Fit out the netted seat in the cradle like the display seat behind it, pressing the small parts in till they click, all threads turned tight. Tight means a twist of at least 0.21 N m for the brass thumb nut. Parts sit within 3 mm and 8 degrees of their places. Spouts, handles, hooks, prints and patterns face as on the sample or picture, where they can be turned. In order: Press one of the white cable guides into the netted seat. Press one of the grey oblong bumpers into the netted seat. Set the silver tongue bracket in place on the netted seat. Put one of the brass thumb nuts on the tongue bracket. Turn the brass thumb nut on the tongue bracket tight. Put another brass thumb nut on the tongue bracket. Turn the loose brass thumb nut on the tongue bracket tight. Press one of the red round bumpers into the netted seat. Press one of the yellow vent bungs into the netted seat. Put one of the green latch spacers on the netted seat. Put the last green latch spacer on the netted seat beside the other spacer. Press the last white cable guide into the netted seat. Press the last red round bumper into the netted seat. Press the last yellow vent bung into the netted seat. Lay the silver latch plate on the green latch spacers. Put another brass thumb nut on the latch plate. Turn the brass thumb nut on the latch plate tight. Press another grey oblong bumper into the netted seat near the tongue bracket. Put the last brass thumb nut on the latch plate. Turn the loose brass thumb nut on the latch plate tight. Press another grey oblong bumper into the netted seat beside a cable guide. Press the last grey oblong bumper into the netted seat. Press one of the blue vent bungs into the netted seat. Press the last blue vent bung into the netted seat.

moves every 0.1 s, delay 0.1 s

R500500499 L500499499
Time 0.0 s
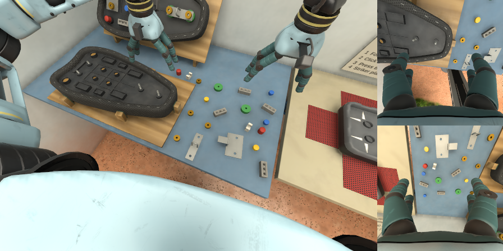C563 R555578326500600500404500527112t519434631i519566631m481566631r481434631e600517264 L471586353500600500596500473112t519566631i519434631m481434631r481566631e406542313 E516563

R500497499 L500496499
R500490499e499491501 L500489499e501491501
R500480498e499482501 L500481499e501482501
R500473498e500475501 L500473498e501475501
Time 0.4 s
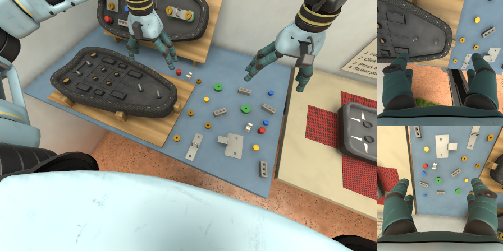C563 R555578326500600500404500527112t519434631i519566631m481566631r481434631e600517264 L471585353500600500596500473112t519566631i519434631m481434631r481566631e406542313 E516563

R500471498e500473501 L500471498e501472501
R500475499e500474502 L500475498e501473501
R500483499e499482502 L500483499
hold
